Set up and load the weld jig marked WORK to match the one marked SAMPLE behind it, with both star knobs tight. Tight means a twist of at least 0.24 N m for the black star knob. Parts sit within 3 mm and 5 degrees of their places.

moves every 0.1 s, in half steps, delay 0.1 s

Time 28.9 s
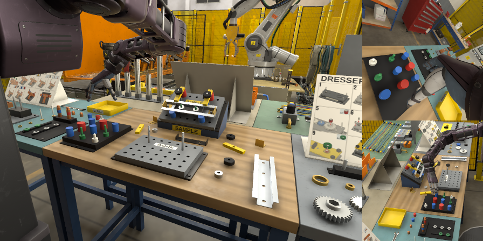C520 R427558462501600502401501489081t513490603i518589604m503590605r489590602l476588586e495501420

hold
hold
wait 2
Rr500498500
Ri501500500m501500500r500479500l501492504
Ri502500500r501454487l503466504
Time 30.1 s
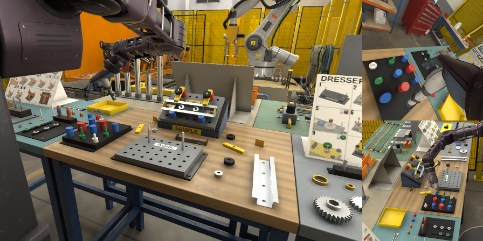C520 R426557461500600500401500489081t513489603i520589604m505590605r491534558l482532556e495501420

R498502498t500506501i500492501m500493500l500501496
R498512498t500512501i500485501m500488500
R496526500t500514501i500486501m500488500
R496534500t500512500i500489500m500488500
R496540500t500512500i500491500m500488500
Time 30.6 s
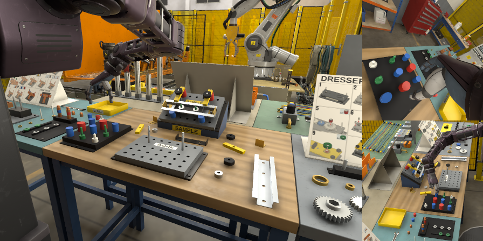C520 R426560461500600500401500489061t513502605i520574606m505577605r492534556l482533550e494502420

R498544500500502500500t500507500i500498500m500497500
R496546498t501522497i500490499m500490498r500500498l500500498
R496540498t500508499i500496499m500495499r500500499l500500499
R498534498t502523494i499486497m500486497r500500498l500500498
R500526500t499491501i500503500m500501501r500500501l501500501
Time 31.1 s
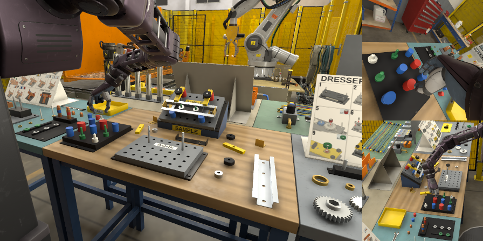C520 R426571461500600500401500489029t513521603i520563605m505564604r492534554l482533549e491509419

R498520498
R498514500
R498510498
Rm500501500
hold
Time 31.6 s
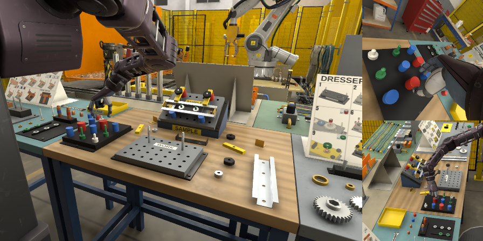C520 R426575461500600500401500489040t512513604i520566605m505566605r492534555l482533550e489512418

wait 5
R496498498
hold
hold
hold
R500514500
R500528500502498500500
